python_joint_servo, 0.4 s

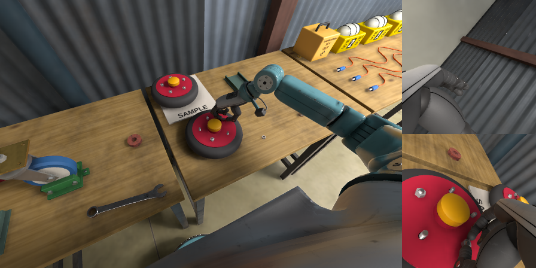R joints 28 54 -25 105 70 -64 -21, 474 -288 54, -1 -1 -100, 69 72 -1, 4, tips 18 34 106, 18 62 108, 7 44 73. L joints 32 99 21 133 34 -80 145, 434 438 631, 100 -9 2, -8 -96 -26, 96, tips 15 12 123, 21 -106 124, 4 -106 125. Torso joints 309. Base. Head -25 54. Camera 134 -31 535, 53 -25 -81, -42 -91 0
right.servo_j([0.496, 0.947, -0.440, 1.841, 1.220, -1.122, -0.360])
right.gripper.move(0.004)
right.move_thumb(0.018, 0.034, 0.106)
right.move_index(0.018, 0.062, 0.108)
right.move_middle(0.007, 0.044, 0.073)
left.servo_j([0.552, 1.721, 0.370, 2.321, 0.594, -1.393, 2.523])
left.gripper.move(0.096)
left.move_thumb(0.015, 0.012, 0.123)
left.move_index(0.021, -0.106, 0.124)
left.move_middle(0.004, -0.106, 0.125)
torso.move(0.309)
base.move(0.000, 0.000, 0.000)
head.move(-0.438, 0.941)

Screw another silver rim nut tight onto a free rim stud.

right.servo_j([0.579, 0.922, -0.475, 1.717, 1.419, -1.203, -0.712])
right.gripper.move(0.006)
right.move_thumb(0.017, 0.032, 0.106)
left.servo_j([0.551, 1.723, 0.370, 2.319, 0.595, -1.392, 2.525])
